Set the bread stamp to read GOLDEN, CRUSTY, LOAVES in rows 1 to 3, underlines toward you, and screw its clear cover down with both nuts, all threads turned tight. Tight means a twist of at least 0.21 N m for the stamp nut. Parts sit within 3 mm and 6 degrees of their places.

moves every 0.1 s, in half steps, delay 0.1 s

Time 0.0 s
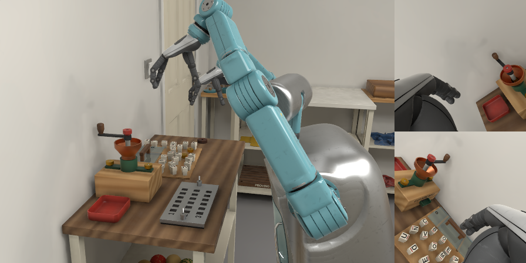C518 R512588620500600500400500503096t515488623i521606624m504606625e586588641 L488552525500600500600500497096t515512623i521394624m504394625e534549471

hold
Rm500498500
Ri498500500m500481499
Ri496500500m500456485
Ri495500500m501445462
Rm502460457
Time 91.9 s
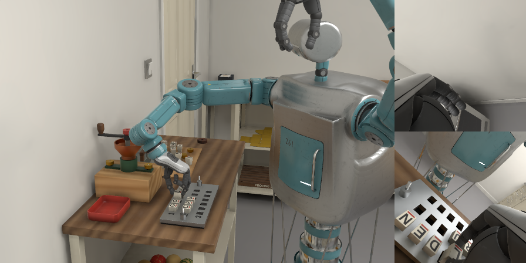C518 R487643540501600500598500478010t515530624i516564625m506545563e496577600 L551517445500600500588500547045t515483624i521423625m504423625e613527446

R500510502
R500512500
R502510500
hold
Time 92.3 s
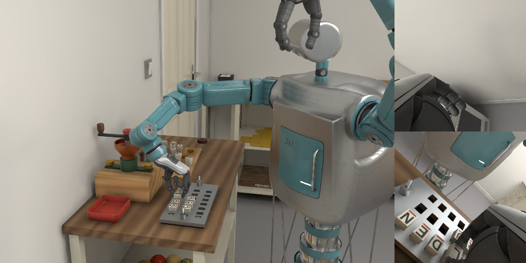C518 R487645541501600499597499477010t515530624i516564625m506545563e496578601 L551517445500600500588500547045t515483624i521423625m504423625e613527446

hold
R500500500
hold
R500504500
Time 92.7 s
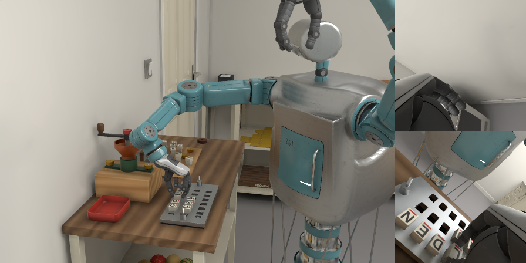C518 R488645541501600499597499477010t515530624i516564625m506545563e496578601 L551517445500600500588500547045t515483624i521423625m504423625e613527446

R500512500e501500494
R500516500
R500512500
R500506500t501506499i500494499
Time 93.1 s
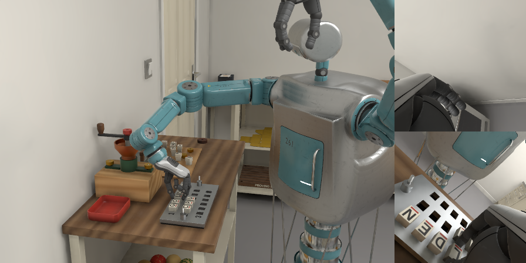C518 R488648541501600499597499477010t515530624i516564625m506545563e496578600 L551517445500600500588500547045t515483624i521423625m504423625e613527445

Rt500501500i500501500
Rt500499500
Rt500499500i500502500
R498502500t500498500i500502500
R498500500t500498500i500502500
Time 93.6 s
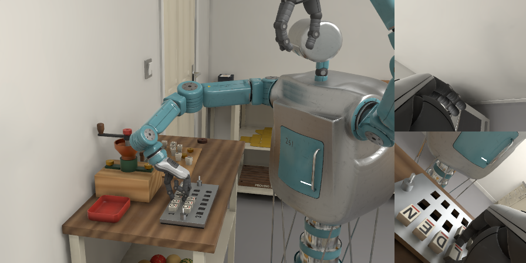C518 R487648541501600499597499477013t515528624i516566625m506545563e496579600 L551517445500600500588500547045t515483624i521423625m504423625e613527445

R498496500t500498500i500502500
R500488500i500502500
R500476500500502500500
R500464502500504500500t500499500m500499505
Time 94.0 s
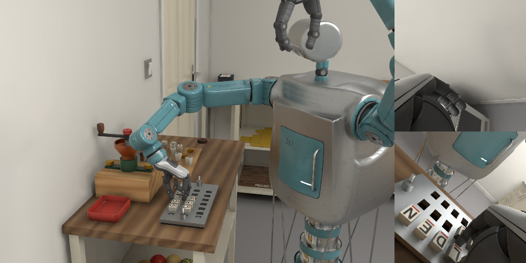C518 R487646541501600499597499477015t515527624i516568625m506545563e496578601 L551517445500600500588500547045t515483624i521423625m504423625e613527445

R499450513498510500500t500498500m500498507
R497436533494518501500m500499507e498458568
R494434560492526502500i499500500m500500506
R494448587493528504500m500501503
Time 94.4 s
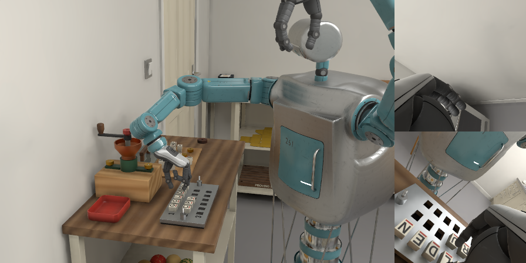C518 R487635545500600496595499468016t515525624i516569625m506543570e496570614 L551517445500600500588500547045t515483624i521423625m504423625e613527445

R495466603493530504500m500500502
R494476609493528504500m500500502e537488629
R492484610493528504500e545496617
R490490610495528503500e556504613
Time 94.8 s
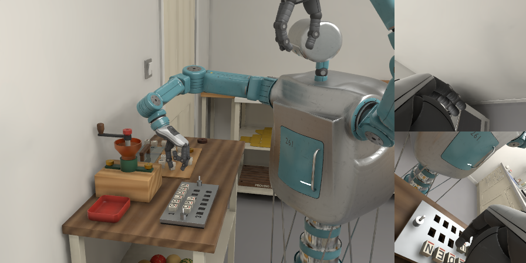C518 R485628567495599491586500448017t515525624i515569625m506543574e503568642 L551517446500600500588500547045t515483624i521423625m504423625e613527446

R491496612495528503500
R489498613495528503500
R486500611495528505500
R486500609495528505500
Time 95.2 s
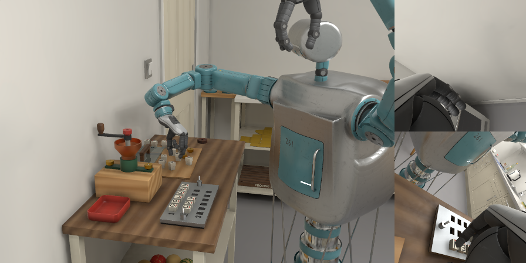C518 R482627593489599488571499430017t515525624i515569625m506543574e517572662 L551517446500600500588500547045t515483624i521423625m504423625e613527445

R484502610495528507500
R482504610495530507500
R480504608497530507500
R477506607497528507500
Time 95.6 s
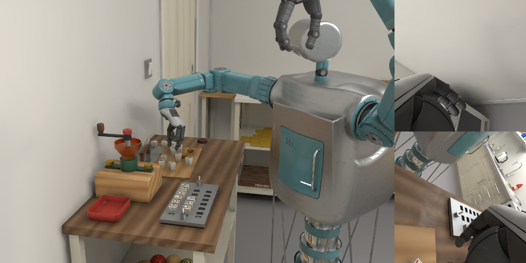C518 R479627613482598487557499418017t515525624i515569625m506543574e532576674 L551517445500600500588500547045t515483624i521423625m504423625e613527445

R473508608497528507500
R471508606497528507500e538516517
R467508605497528507500e529516510
R462508602498528509500e520512506
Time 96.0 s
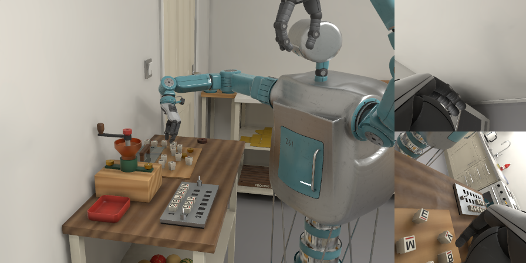C518 R472629639474596489536499407017t515525624i515569625m506543574e541579678 L551517445500600500588500547045t515483624i521423625m504423625e612528446

R458510601500528508500
R455512599500530508500
R448514595500530508500
R441518590502528508500
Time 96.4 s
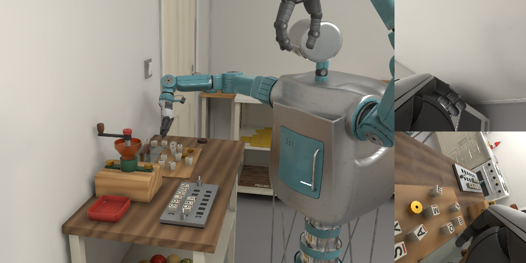C518 R462631660467594494516499401017t515525624i515569625m506543574e540579678 L551517445500600500588500547045t515483624i521423625m504423625e613527446

R439522582502528508500
R437526572502530508500
R444528556502530510500
R458530535502528510500
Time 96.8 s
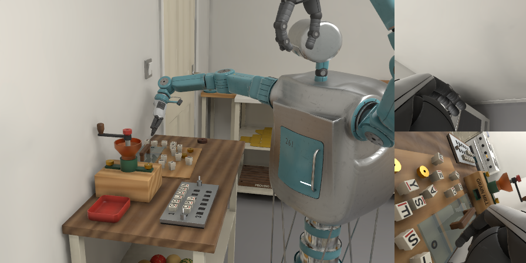C518 R451635674462593500497499400017t515525624i515569625m506543574e529577672 L551517445500600500588500547045t515483624i521423625m504423625e613527446

R475526517502522508500
R489514504501512504500
hold
hold
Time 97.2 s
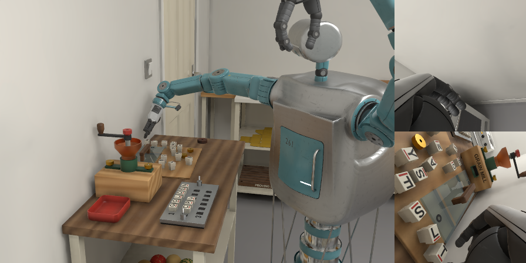C518 R446639678458591506485500401017t515525624i515569625m506543574e528577672 L551517445500600500588500547045t515483624i521423625m504423625e613527446

hold
hold
R502512500
R504524497502498500500
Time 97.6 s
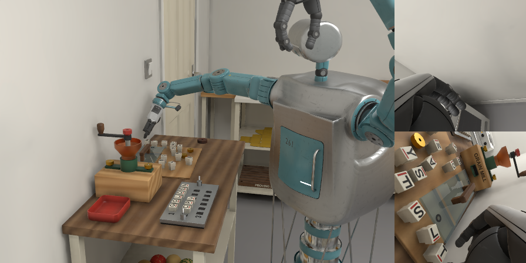C518 R446640678458591506485500401017t515525624i515569625m506543574e528578672 L551517445500600500588500547045t515483624i521423625m504423625e613527446

R504528497
R502526498t500502500i500497500
R500520500t500504500i500495500
R500512500i500495500
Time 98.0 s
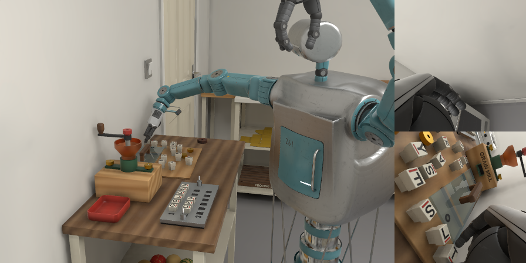C518 R447646677458591506486500401013t515527624i515566625m506543574e527578670 L551517445500600500588500547045t515483624i521423625m504423625e613527446

R500506502t500504500i500495500
Rt500503500i500497500
Ri501495499
Rt501508498i502491497m500500497
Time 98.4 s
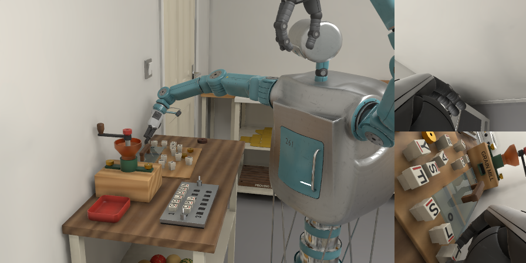C518 R447646678458591507486500401011t515528624i515564626m506543574e527579670 L551517445500600500588500547045t515483624i521423625m504423625e613527446

Rt501512497i502487496
R500490500m500500497
R500470500t501513496i501487496m500500497
R501446494498504500500m500500497
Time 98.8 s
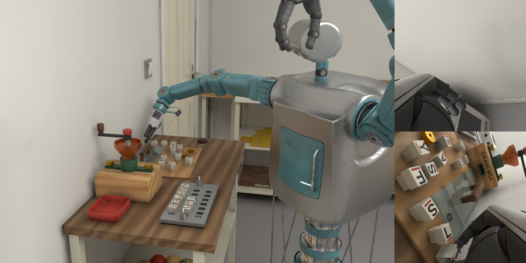C518 R447643678459591506486501401009t515529624i515563625m506543570e528578671 L551517445500600500588500547045t515483624i521423625m504423625e613527446

R499424486498514500500m500500497
R503420465500522500500
R507430437502530500500m500500497
R513446414502534500500
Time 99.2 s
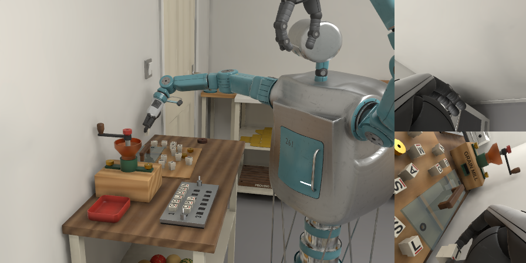C518 R448628670460591513471501404009t515529624i515563625m506543567e540578678 L551517446500600500588500547045t515483624i521423625m504423625e613527446

R522464399500534500500t502513497m500500497
R531480392498534500500
R536490390498534500500
R540496389498534500500m500501498
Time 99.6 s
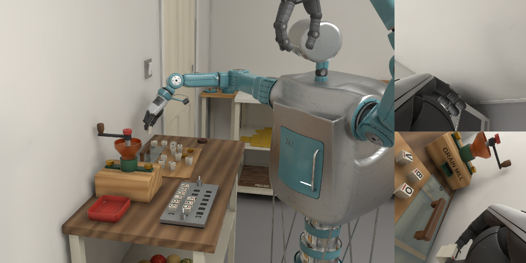C518 R454623647465590524445501416009t515529624i515563625m507544564e549576681 L551517445500600500588500547045t515483624i521423625m504423625e613527446

R543500391498536500500
R546502395498536498500
R546504397498534498500
R546506398498534500500
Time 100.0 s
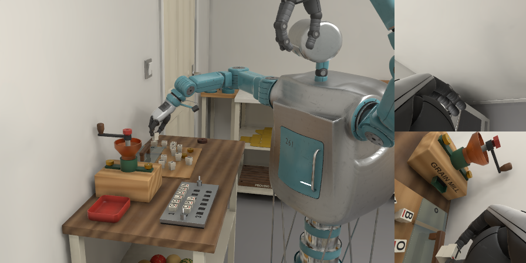C518 R464623625472591532426501432010t515529624i515563625m507544563e545575680 L551517445500600500588500547045t515483624i521423625m504423625e613527446

R548508398498536500500
R549508400498538500500
R549508402500536500500
R551510402500536498500e386504415
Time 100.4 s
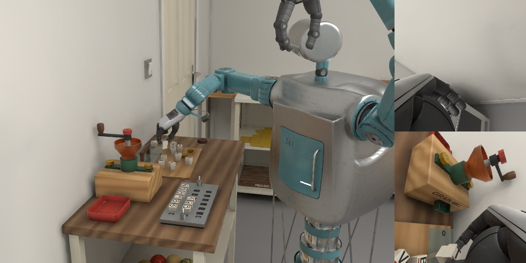C518 R475625604480591538412500453010t515529624i515563625m507544563e527576671 L551517445500600500588500547045t515483624i521423625m504423625e613527446

R551512402500536498500e383498391
R551512404500536500500e392502371
R551514404500536500500e405508358
R551516402500536498500e422500342
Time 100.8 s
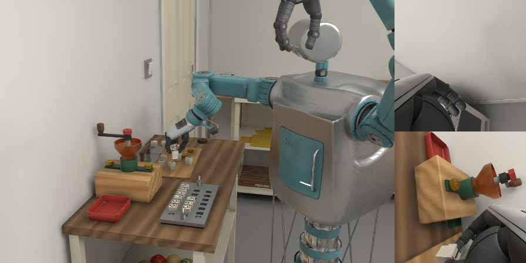C518 R486628583491591541402500478010t515529624i515563625m507544563e505576645 L551517446500600500588500547045t515483624i521423625m504423625e613527446

R549518402500536498500e442484336
R547518400500536500500e460464337
R547522402500536500500e481464339
R542528408500536500500e498470353
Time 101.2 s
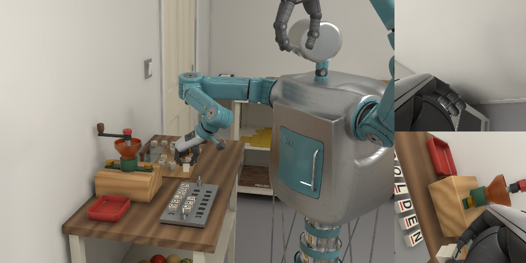C518 R496631565500590543400500501010t515529624i515563625m507544563e495571611 L551517445500600500588500547045t515483624i521423625m504423625e613527446

R534538417500534500500e513478367
R522546438500530500500e516484401
R510546467e513494442
R502534491498506500500e507498474
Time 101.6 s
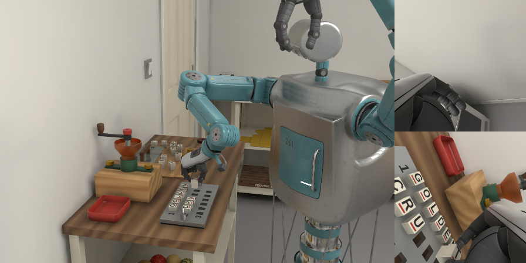C518 R501640552509590542402500521010t515529624i515563625m507544563e498568590 L551517445500600500588500547045t515483624i521423625m504423625e613527446

R502518502e501496496
Re500496500
R500500500
hold
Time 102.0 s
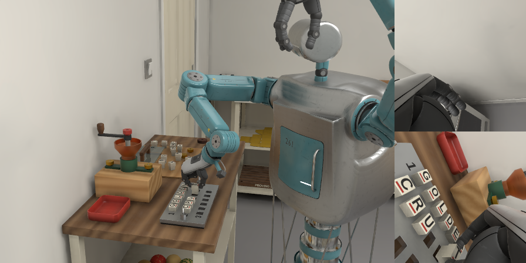C518 R501642552509591542402500521010t515529624i515563625m507544563e499567588 L551517445500600500588500547045t515483624i521423625m504423625e613527446

hold
hold
R500500498498498498500t500513496i502488496m500501500
R497502496495496497500e501486504
R498504498
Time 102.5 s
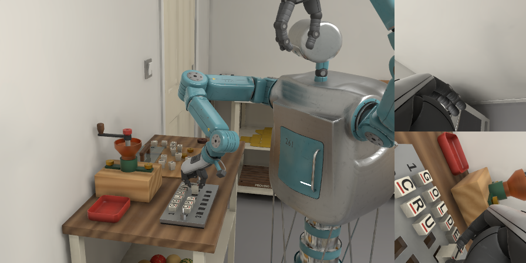C518 R501643552509591540402501520010t515529624i515563625m507545563e499566589 L551517445500600500588500547045t515483624i521423625m504423625e613527446

R500504500e503486495
R500510500e503492493
R500510498e501500496
R500508500
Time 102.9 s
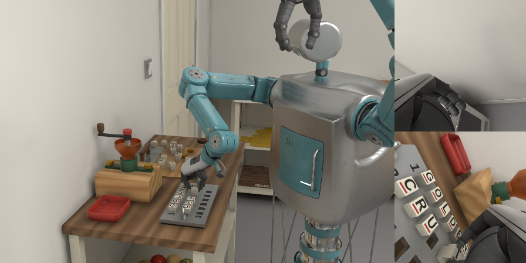C518 R501644552509591540402501520010t514530624i515563625m507545563e499565588 L551517446500600500588500547045t515483624i521423625m504423625e613527445

hold
hold
hold
R500502500
R500498500500500500500
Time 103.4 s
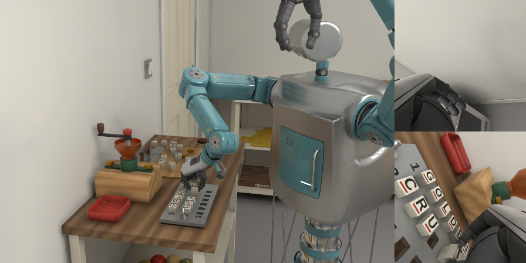C518 R501644552509591540402501520010t514530624i515563625m507545563e499565588 L551517446500600500588500547045t515483624i521423625m504423625e613527445

R500494500t503513497
R500492498
hold
R500498500
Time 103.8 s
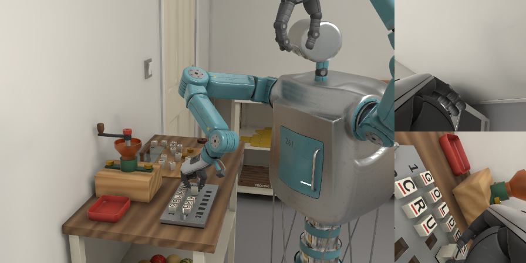C518 R501643552509591540402501520010t515529624i515563625m507545563e499564588 L551517445500600500588500547045t515483624i521423625m504423625e613527445

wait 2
R500500502500502500500
R500502502
R500508502
R500514500
